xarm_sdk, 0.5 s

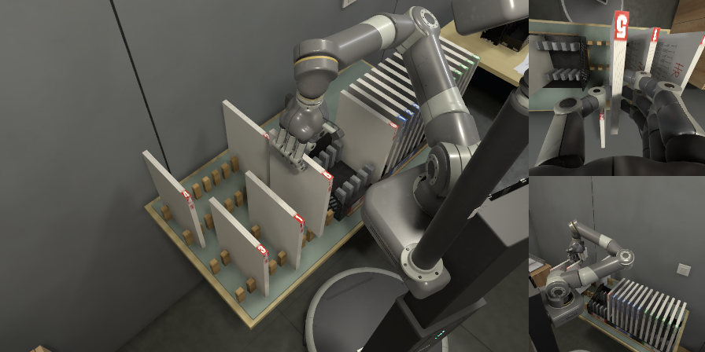R 305 264 412, -2 8 -100, -30 95 8, 10, tips 0 -18 175, 30 15 178, 0 15 178, -30 15 178. Base. Camera -269 612 1261, 53 -23 -82, -42 -91 -2
arm.set_servo_cartesian([304.9, 264.1, 412.2, 175.3, 0.2, -162.4])
arm.set_gripper_position(58)
arm.move_thumb(0.0, -18.4, 175.2)
arm.move_index(30.3, 15.3, 177.9)
arm.move_middle(0.0, 15.2, 177.7)
arm.move_ring(-30.3, 15.0, 178.3)
base.move(0.0, 0.0, 0.0)

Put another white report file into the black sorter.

arm.set_servo_cartesian([339.7, 176.4, 496.4, 175.1, -0.1, -162.4])
arm.set_gripper_position(0)
arm.move_thumb(0.0, 2.0, 165.6)
arm.move_index(30.3, 4.2, 173.8)
arm.move_middle(0.0, 5.4, 174.0)
arm.move_ring(-30.3, 3.3, 174.0)
base.move(0.0, -0.1, 0.0)
